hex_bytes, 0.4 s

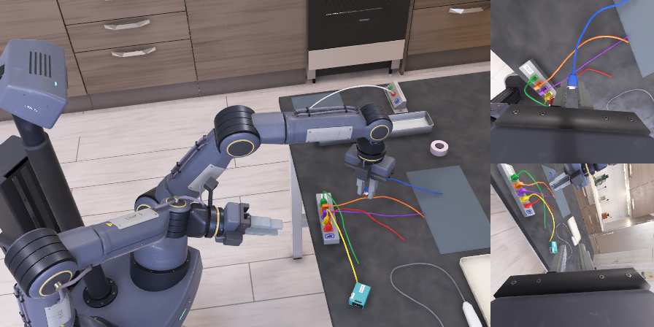R -9 995 824, 94 34 11, 35 -90 -24, 22. L 225 1098 1013, -1 100 -1, 82 0 -57, 18. Camera 1204, -5 69 72, 100 7 0

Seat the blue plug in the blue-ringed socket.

8D879FA4B71277E743CB96518CC7178077CC45EFFF
